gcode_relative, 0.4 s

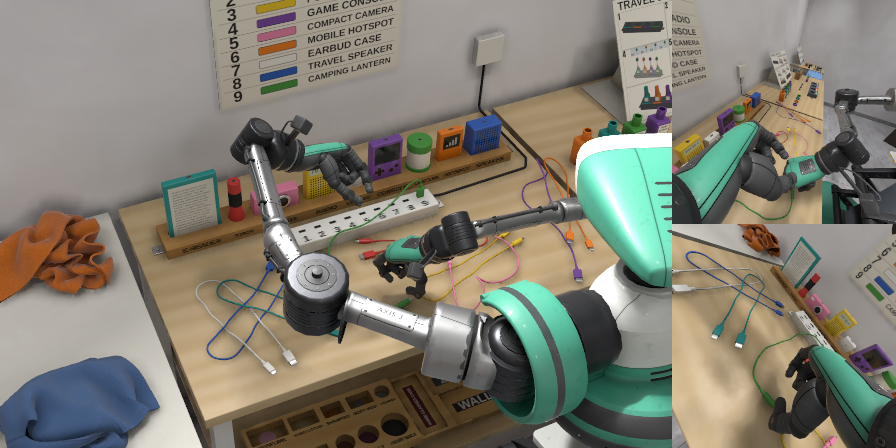R 471 173 42, 1 0 -100, 90 44 1, 19, tips 17 23 107, 17 70 108, 7 44 74, -10 41 66, -21 39 60. L 521 235 263, -60 -42 -68, -57 82 -1, 11, tips 15 -29 124, 15 -66 125, 6 -44 74, -10 -40 66, -21 -39 59. Base. Camera -598 793 1324, 67 -31 -67, -41 -91 1

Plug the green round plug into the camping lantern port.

T1 G91 G1 X4.0 Y-7.4 Z4.8 A-0.1 B0.1 C1.2 S18.8
T2 G91 G1 X0.0 Y0.0 Z0.0 A0.0 B0.0 C0.0 S11.2
